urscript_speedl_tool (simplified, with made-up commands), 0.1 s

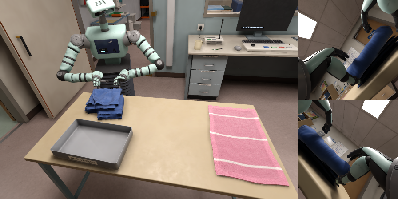R -389 589 928, 12 43 -90, 17 -90 -40, 70, tips 13 -2 104, 17 80 105, 3 81 105. L -249 594 938, -1 42 -91, 13 90 42, 70, tips 13 2 104, 18 -81 105, 4 -80 105. Base. Camera 653, -3 60 80, 100 5 0

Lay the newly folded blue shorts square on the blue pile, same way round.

right: speedl(in_tool([0.002, 0.010, 0.036, -0.10, 0.03, -0.02]), a=5)
right: rq_move(33)
right: set_thumb([0.000, 0.000, 0.000])
right: set_index([0.000, 0.000, 0.000])
right: set_middle([0.000, 0.000, 0.000])
left: speedl(in_tool([-0.001, 0.001, 0.039, 0.05, -0.02, 0.02]), a=5)
left: rq_move(35)
left: set_thumb([0.000, 0.000, 0.000])
left: set_index([0.000, 0.000, 0.000])
left: set_middle([0.000, 0.000, 0.000])
set_base([0.000, 0.000, 0.00])
